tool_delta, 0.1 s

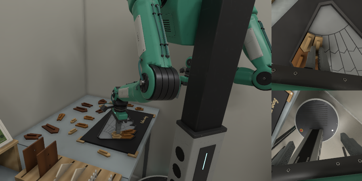R 322 382 995, -13 99 -8, 86 16 48, 110. L -60 522 793, -5 100 -3, -40 1 92, 7. Base. Camera 561, 2 34 94, 100 -7 0

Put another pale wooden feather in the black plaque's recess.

R500500500500500500500 L498498502500500500498 B500500500
